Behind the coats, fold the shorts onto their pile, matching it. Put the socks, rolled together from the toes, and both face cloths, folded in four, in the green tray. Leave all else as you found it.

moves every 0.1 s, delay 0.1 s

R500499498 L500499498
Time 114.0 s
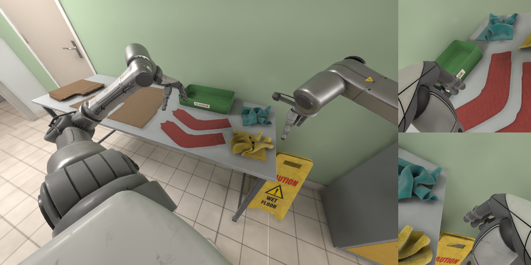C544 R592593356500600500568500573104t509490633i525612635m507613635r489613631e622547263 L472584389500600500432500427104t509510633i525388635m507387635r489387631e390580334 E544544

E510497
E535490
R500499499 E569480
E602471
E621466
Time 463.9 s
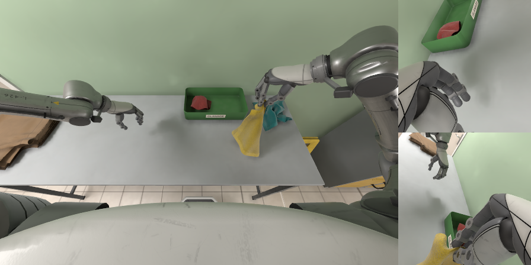C557 R556584337487599507413485547000t517539635i527554636m507557636r489551632e641587279 L420631346490599491424486436050t513482634i525416635m507416635r488416632e359523284 E500557

Rt503524491
Rt503524491
R497498500500501500500t503524491e493506508
R493495502500502500500t503524491e485514517
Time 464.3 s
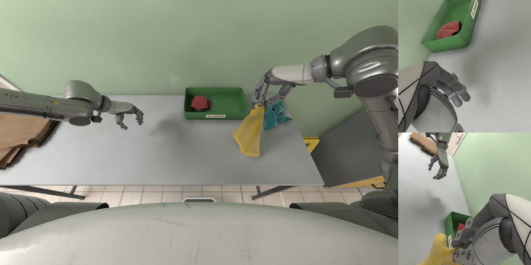C557 R556584337487599507413485547000t517539635i527554636m507557636r489551632e641587279 L420631346490599491424486436050t513482634i525416635m507416635r488416632e359523284 E500557

R488491505500503500500t503524491e472523529
R483487508500504500500t503524491e456531541
R480486509500504499500t503524491e436539550
R478486508500505499500t503524491e409544557
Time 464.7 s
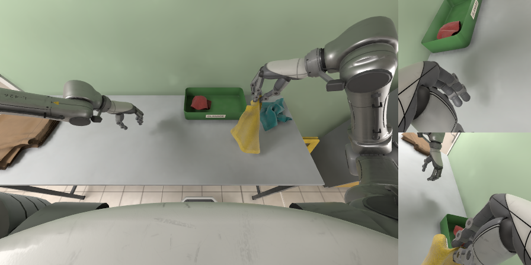C557 R549579340487599507416485551000t517539635i527554636m507557636r489551632e623600294 L420632346490599491424486436050t513482634i525416635m507416635r488416632e359523285 E500557

R478486506500505499500t503524491e414531549
R475485506500506499500t503524491e455501534
R473482509500507499500t503524491e496474525
R471481511500507499500t503524491e511462523
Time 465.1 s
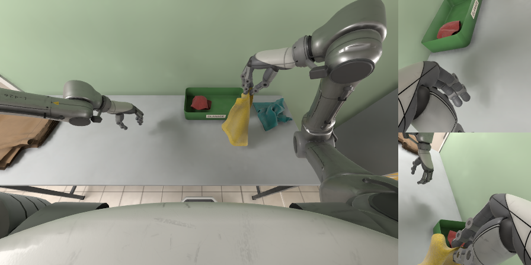C557 R539573344489599508420486559000t517539635i527554636m507557636r489551632e603603310 L420632346490599491424486436050t513482634i525416635m507416635r488416632e360523284 E500557

R470480512500507500500t503524491e511458523
R468480513500508500500t503524491e508457523
R468481512501508501500t503524491e505456521 L500500499
R467480510501508501500t503524491e501455521
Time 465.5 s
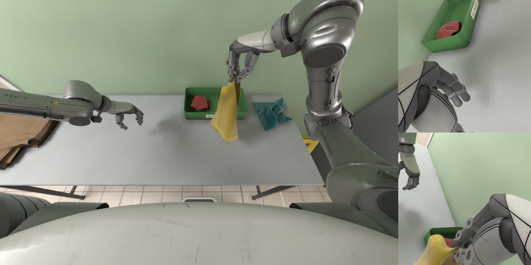C557 R526566349491599509427487567000t517539635i527554636m507557636r489551632e606585320 L420632346490599491424486436050t513482634i525416635m507416635r488416632e359523284 E500557

R467480507501508501500t503524491e494457521
R466481504501508502500t503524491e488460520
R466482502502508502500t503524491e484462519
R466482500502508502500t503524491e476468519
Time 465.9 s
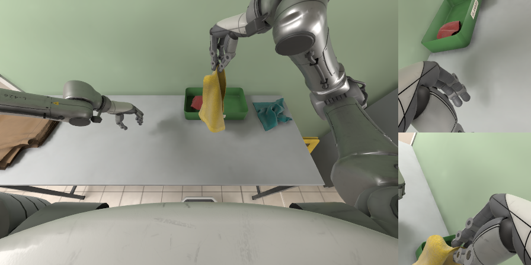C557 R511558352491599511435486575000t517539635i527554636m507557636r489551632e601567328 L420631346490599491424486436050t513482634i525416635m507416635r488416632e359523284 E500557

R465482498501507501500t503524491e475466518
R464483497501507501500t503524491e474464516
R465483496501507501500t503524491e476461513
R468485495501507502500t503524491e477464510
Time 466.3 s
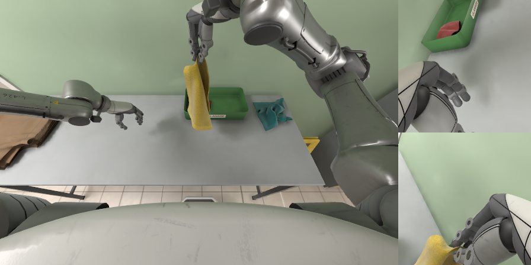C557 R496551351492599513443485581000t517539635i527554636m507557636r489551632e590552335 L420631346490599491424486436050t513482634i525416635m507416635r488416632e359523284 E500557

R473486494501506502500t503524491e479469507
R479490495501505501500t503524491e484475505
R485492496501503501500t503524491e488479502
R491495497t503524491e495488501
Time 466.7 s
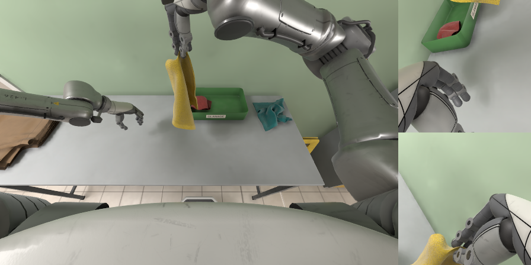C557 R487547350492599515449483585000t517539635i527554636m507557636r489551632e583540337 L420632346490599491424486436050t513482634i525416635m507416635r488416632e360523284 E500557

R497497498500501501500t503524491
Rt503524491
Rt503524491
Rt503524491
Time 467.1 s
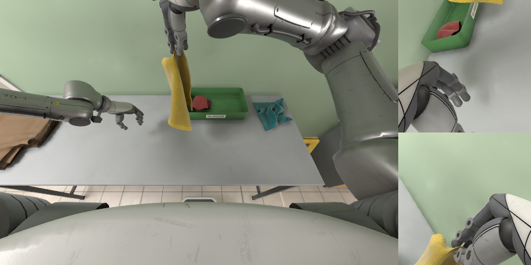C557 R485547350491599515450483585000t517539635i527554636m507557636r489551632e582538338 L420632346490599491424486436050t513482634i525416635m507416635r488416632e359523284 E500557

Rt503524491
Rt503524491
R503499498t503524491
Rt503524491
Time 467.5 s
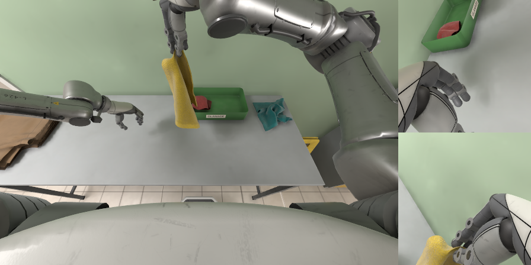C557 R486547350491599515450483585000t517539635i527554636m507557636r489551632e583539337 L420632346490599491424486436050t513482634i525416635m507416635r488416632e360523284 E500557

Rt503524491
Rt503524491
Rt503524491
Rt503524491
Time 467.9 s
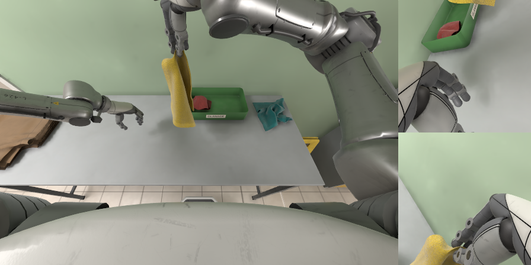C557 R486547349491599515450483585000t517539635i527554636m507557636r489551632e583539337 L420632346490599491424486436050t513482634i525416635m507416635r488416632e359523284 E500557

Rt503524491
Rt503524491
Rt503524491
Rt503524491
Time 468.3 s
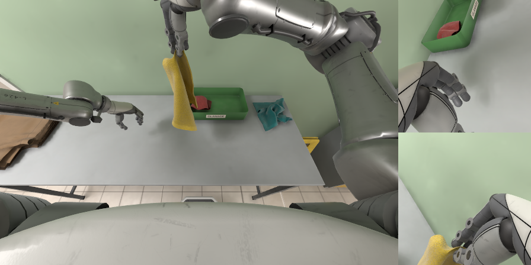C557 R486547349491599515450483585000t517539635i527554636m507557636r489551632e583539337 L420632346490599491424486436050t513482634i525416635m507416635r488416632e359523284 E500557

Rt503524491
Rt503524491
Rt503524491
Rt503524491
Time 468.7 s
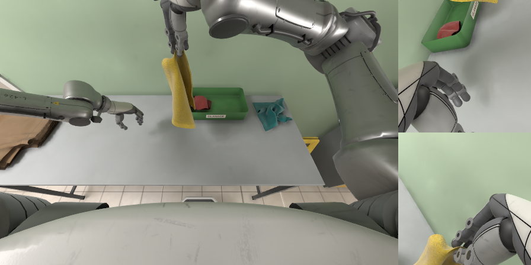C557 R486547349491599515450483585000t517539635i527554636m507557636r489551632e583539337 L420632346490599491424486436050t513482634i525416635m507416635r488416632e359523284 E500557

Rt503524491
Rt503524491
Rt503524491
Rt503524491
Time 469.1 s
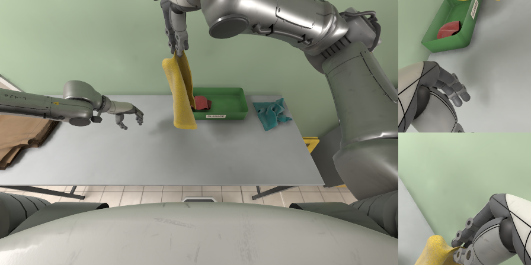C557 R486547349491599515450483585000t517539635i527554636m507557636r489551632e583539337 L420632346490599491424486436050t513482634i525416635m507416635r488416632e359523284 E500557

Rt503524491
Rt503524491
Rt503524491
Rt503524491
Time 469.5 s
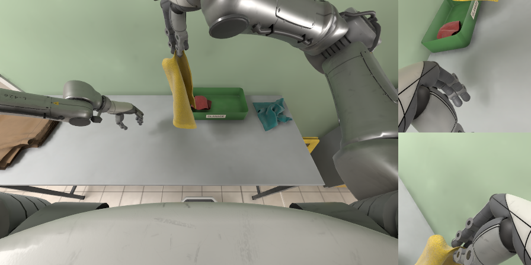C557 R486547349491599515450483585000t517539635i527554636m507557636r489551632e583539337 L420632346490599491424486436050t513482634i525416635m507416635r488416632e359523284 E500557

Rt503524491
Rt503524491
Rt503524491
Rt503524491
